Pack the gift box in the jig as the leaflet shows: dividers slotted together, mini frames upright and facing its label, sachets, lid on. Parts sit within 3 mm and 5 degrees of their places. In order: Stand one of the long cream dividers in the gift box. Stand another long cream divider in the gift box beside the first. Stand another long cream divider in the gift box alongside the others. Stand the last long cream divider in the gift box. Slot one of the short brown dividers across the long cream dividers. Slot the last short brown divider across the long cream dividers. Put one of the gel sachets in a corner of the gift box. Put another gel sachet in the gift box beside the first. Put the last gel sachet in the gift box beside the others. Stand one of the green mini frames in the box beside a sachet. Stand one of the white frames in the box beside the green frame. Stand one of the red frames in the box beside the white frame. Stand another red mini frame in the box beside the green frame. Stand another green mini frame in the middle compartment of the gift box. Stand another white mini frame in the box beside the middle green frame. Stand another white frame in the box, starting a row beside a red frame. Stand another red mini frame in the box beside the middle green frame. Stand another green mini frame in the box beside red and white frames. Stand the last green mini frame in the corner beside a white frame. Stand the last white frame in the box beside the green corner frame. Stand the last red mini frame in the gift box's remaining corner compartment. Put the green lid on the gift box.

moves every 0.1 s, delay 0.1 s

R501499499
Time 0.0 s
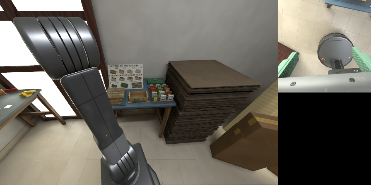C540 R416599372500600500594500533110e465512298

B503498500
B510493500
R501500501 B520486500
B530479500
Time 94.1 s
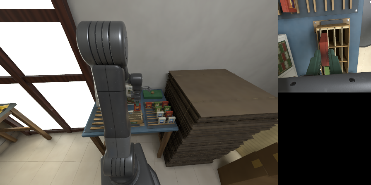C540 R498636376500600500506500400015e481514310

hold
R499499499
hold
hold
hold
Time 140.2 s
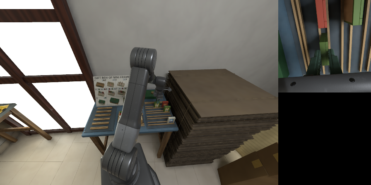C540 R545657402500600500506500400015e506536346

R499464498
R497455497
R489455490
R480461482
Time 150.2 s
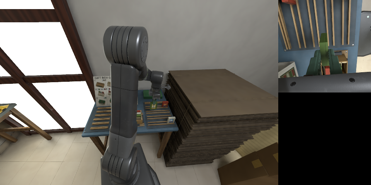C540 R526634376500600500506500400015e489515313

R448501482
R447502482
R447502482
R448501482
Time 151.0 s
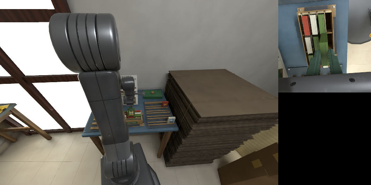C540 R481636361501600500506500400015e477511296

R469501490
R479500493
R489500497
R496500499500500501500
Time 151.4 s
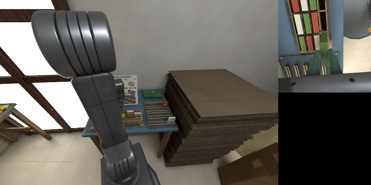C540 R469636357500600500506500400015e476511294

hold
hold
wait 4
R500500501
hold
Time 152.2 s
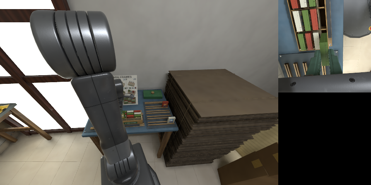C540 R469636357500600500506500400015e476511294

hold
hold
R500509499
R500519499501500500500
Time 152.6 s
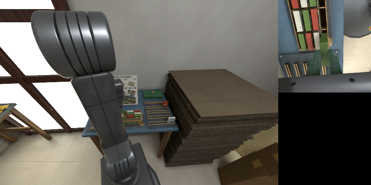C540 R469636358499600500506500400015e475511295

R500523500
R500522500
R500526499
R500528499
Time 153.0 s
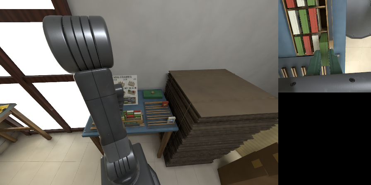C540 R469647357500600501506501400015e471513305

R500523500
R501515499
R501506499
R500501500
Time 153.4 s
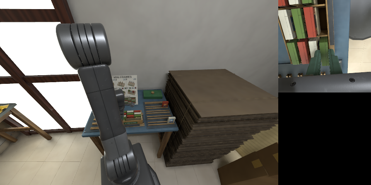C540 R469656357500600501506501400015e469515313

hold
hold
R500500499500500500514
hold
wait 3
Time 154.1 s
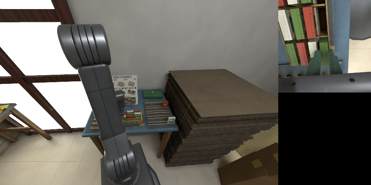C540 R469656357500600501506501400023e468516313

R500499500
R503495500
R508488500
R521485500
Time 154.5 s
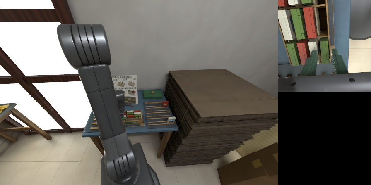C540 R470654357500600501506501400029e470515310

R538488500
R549493501
R553497501
R554499502
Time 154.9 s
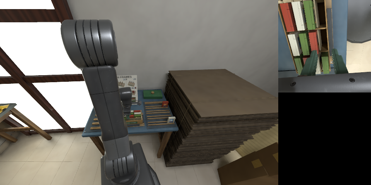C540 R486650358499600501506501400029e478513308

R554499501
R554499501
R553500501
R553500502
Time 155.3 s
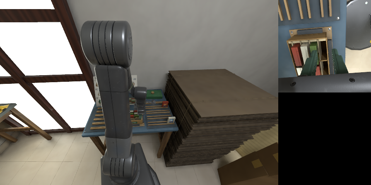C540 R510649358499600501506501400029e487515312

R554500501
R554500501
R554500501499500499500
R553499501
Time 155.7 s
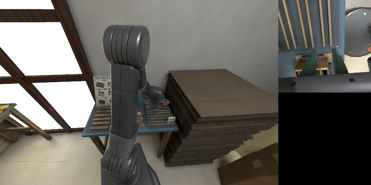C540 R533649358499600501506501400029e498517316

R553499501
R553501501
R552504501
R544510501
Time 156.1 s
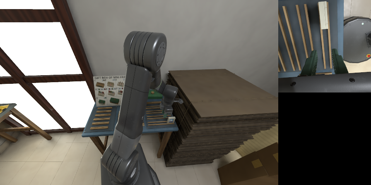C540 R556650359499600500506500400029e511522321

R532518501
R518520500
R507516500
R501509500
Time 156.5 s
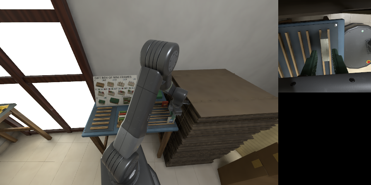C540 R568657359499600500506500400029e519528326

R499503499500501499500
hold
hold
R499500500
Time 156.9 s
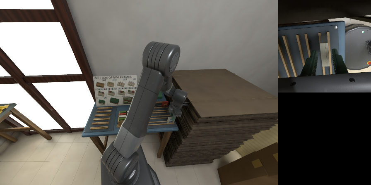C540 R568659359500600500505500400029e519528326

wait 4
R499499499
hold
hold
hold
R499499499500500500481
hold
hold
hold
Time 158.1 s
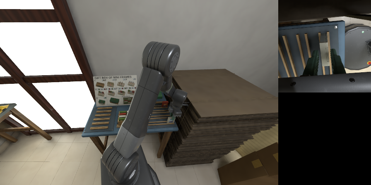C540 R568658359500600500505500400015e519528326

hold
hold
R499494500500500500493
R499485500
R499472499
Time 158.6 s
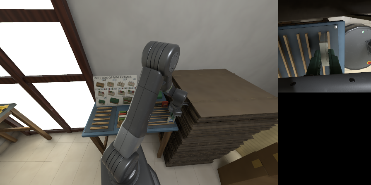C540 R568656359500600500505500400015e518527325

R498459499
R491454499
R478457499
R465469499
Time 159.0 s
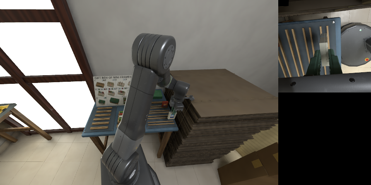C540 R563638359500600500505500400015e508519315

R455484499
R450495499
R448500498
R447502498
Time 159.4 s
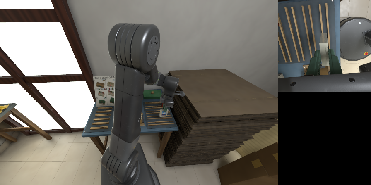C540 R543634359500600500505500400015e496514307

R447502498
R448502498
R448501499
R447501499500499501500
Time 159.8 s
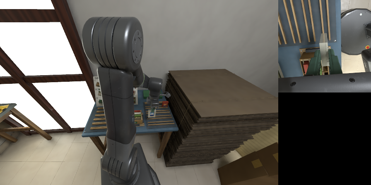C540 R521635359500600500505500400015e487512301

R447502498
R448502498
R449502499
R453502499
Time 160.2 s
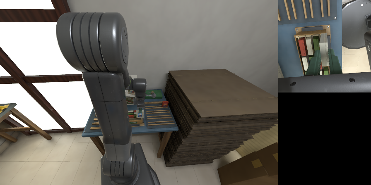C540 R498636358500600500506500400015e481511296

R460502499
R470501500
R481500501
R490500500
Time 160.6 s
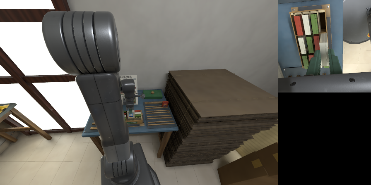C540 R485636358500600500506500400015e479511295

R496500500
hold
hold
hold
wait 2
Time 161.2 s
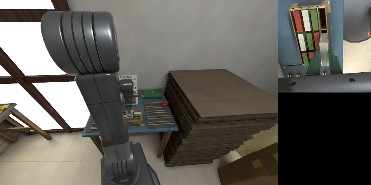C540 R484636358500600500506500400015e478511295

hold
hold
R500500500
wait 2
R501509500
R501519500501500500500
R501522499
R500521499
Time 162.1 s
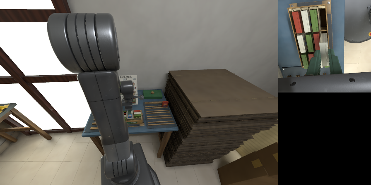C540 R484642358500600500506500400015e477512301

R500525500
R500528500
R500523499
R500515499
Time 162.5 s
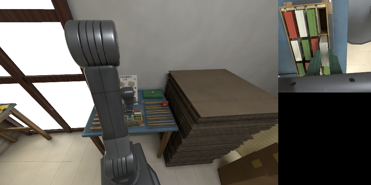C540 R484653358500600500506500400015e476515313

R500507499
hold
hold
R500499499500500500514
hold
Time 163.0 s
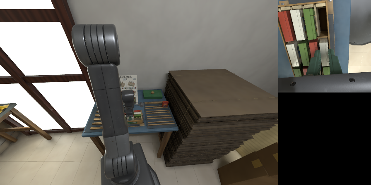C540 R484656358499600500506501400015e475516315

hold
hold
R501498500
R505491503
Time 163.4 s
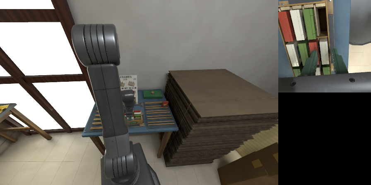C540 R484656358500600500506500400029e475515315

R513485507
R527486515
R540491523
R547496527
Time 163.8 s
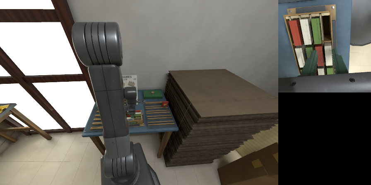C540 R493650363499600501506501400029e481515315

R549498528
R549499528
R548500527
R548500527
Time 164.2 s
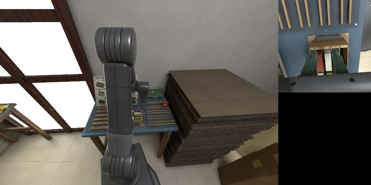C540 R514650375499600500506500400029e490519324

R548499527
R548499528
R548499528
R548499527500501499500
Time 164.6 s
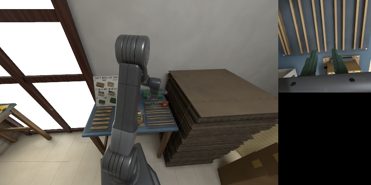C540 R535649387499600500506500400029e501526334

R547499526
R547501527
R545505526
R536513520
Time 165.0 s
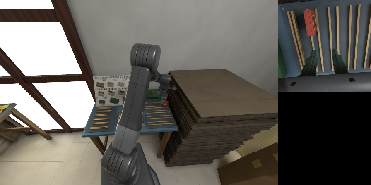C540 R556650399499600500505500400029e512536343

R524519513
R512518506
R503513502
R499506499
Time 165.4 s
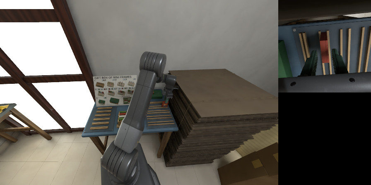C540 R566658404499600500505500400029e517543348

hold
hold
R500499499
hold
hold
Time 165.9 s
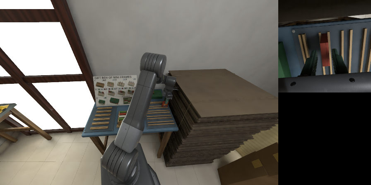C540 R566659404500600500505500400029e517543348

R499499499
hold
hold
R499498498
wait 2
R499499499
hold
R499499499500500500481
hold
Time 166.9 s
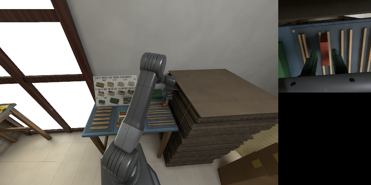C540 R565658403500600500505500400029e517542348

hold
hold
hold
hold
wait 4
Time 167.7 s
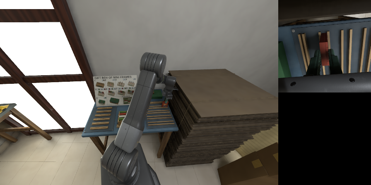C540 R565658403500600500505500400015e517543348

R499493499
R499482499500500500493
R499468499
R498455498
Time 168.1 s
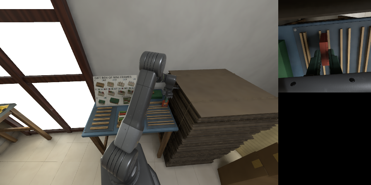C540 R565651403500600500505500400015e516539345

R490452492
R478458483
R466471476
R459487471
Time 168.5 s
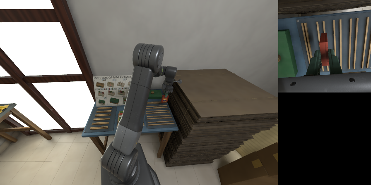C540 R556634398500600500505500400015e507528334

R456498468
R455501468
R454501468
R454502468
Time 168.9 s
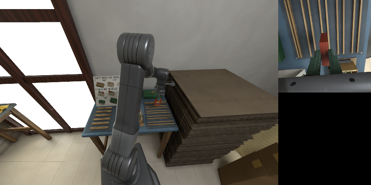C540 R537634385500600500505500400015e496520322

R454502468
R454502468
R454501467
R455501468500499501500
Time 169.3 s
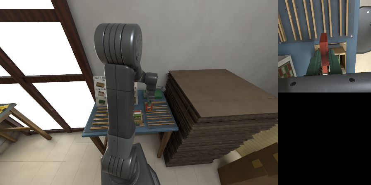C540 R517635371500600500505500400015e487514310

R459501471
R464502475
R472501481
R482500487
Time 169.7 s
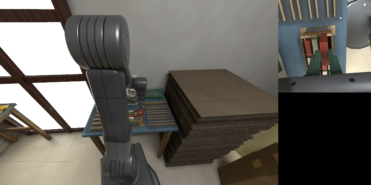C540 R502636361500600500506500400015e482511299

R491500493
R496500498
hold
hold
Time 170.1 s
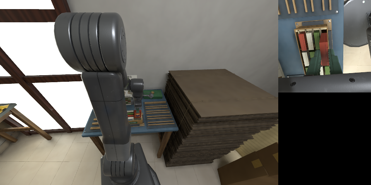C540 R499636359499600500506500400015e481511297

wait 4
R500500500
hold
hold
hold
R500509500501500499500
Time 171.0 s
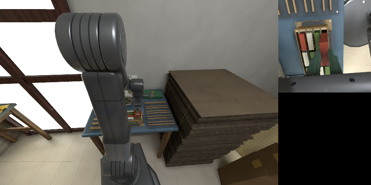C540 R499636359499600500506500400015e481511297

R500519500
R500522499
R500522499
R500526499
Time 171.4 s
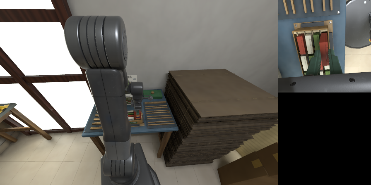C540 R499644359500600501506501400015e482513306

R499529500
R499523500
R500514499
R500506499
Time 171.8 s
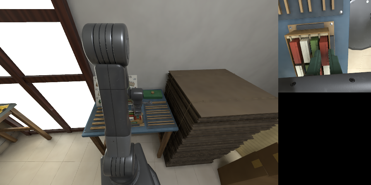C540 R499655359500600501506501400015e482516316

hold
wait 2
R500499499500500500540
R500500499500500500540
R500500500501500500540
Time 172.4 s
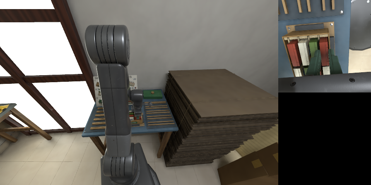C540 R499656359500600501506501400015e482516317

R500499500500500500540
R500499499500500500522
hold
R501496502
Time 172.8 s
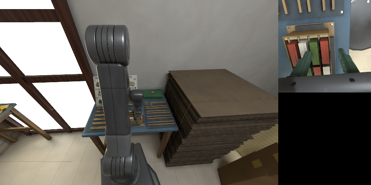C540 R499656359500600501506501400055e482516317

R503488508
R508485519
R515488533500501500500
R520493545
